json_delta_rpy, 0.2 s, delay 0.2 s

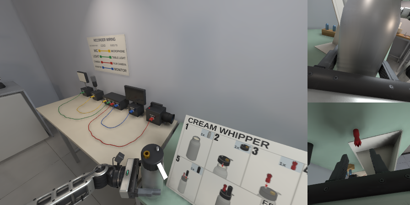R 145 -556 99, 37 45 -82, -77 64 0, 50. L 331 -48 80, -15 -99 1, -99 15 0, 78. Base. Camera 131 -11 498, 88 -11 -47, -12 -99 0

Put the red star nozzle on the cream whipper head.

{"right": {"position": {"x": 0.1, "y": -0.2, "z": -0.4}, "rotation": {"roll": 0.2, "pitch": -0.1, "yaw": 0.4}}, "left": {"grip": 0.62}}
